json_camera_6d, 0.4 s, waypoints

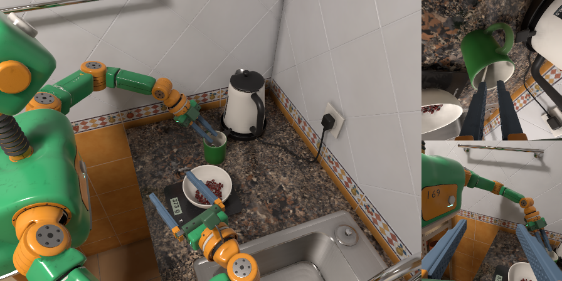R -79 101 684, -59 -54 60, 80 -46 38, 80. L 2 -14 1071, 65 61 46, 56 -79 27, 16. Camera 895, -1 -68 -74
{"right": {"position": [-0.079, 0.101, 0.684], "rotation": [-0.072, -0.702, -0.708, 0.801, -0.463, 0.378], "gripper": 0.080}, "left": {"position": [0.002, -0.014, 1.071], "rotation": [-0.524, -0.082, 0.848, 0.556, -0.787, 0.268], "gripper": 0.016}}

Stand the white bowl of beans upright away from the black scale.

{"right": {"position": [-0.080, 0.100, 0.684], "rotation": [-0.073, -0.702, -0.708, 0.801, -0.464, 0.377], "gripper": 0.080}, "left": {"position": [-0.018, -0.032, 1.051], "rotation": [-0.448, -0.201, 0.871, 0.609, -0.782, 0.132], "gripper": 0.016}}
